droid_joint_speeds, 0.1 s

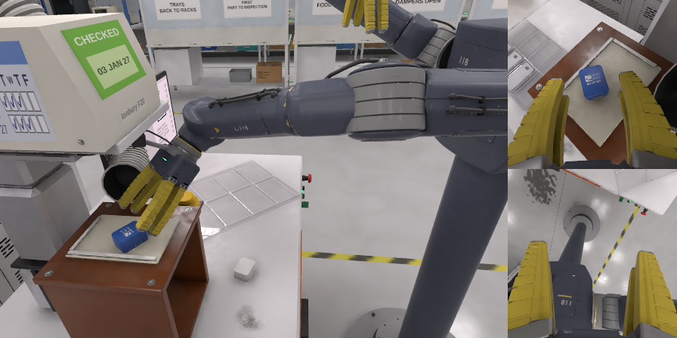R joints 123 32 -71 119 -95 132 -131, 345 -119 587, 0 0 -100, 0 -100 0, 110. L joints 98 8 -116 58 -145 82 -109, 889 146 300, 65 40 -65, 51 -86 -1, 75. Camera 707 668 691, -9 -86 -50, -99 13 -4

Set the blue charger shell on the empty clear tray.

[0.00, -0.01, 0.00, 0.00, 0.00, 0.00, 0.01, 0.00, -0.14, 0.00, 0.03, -0.24, -0.02, -0.25, -0.04, 0.33]
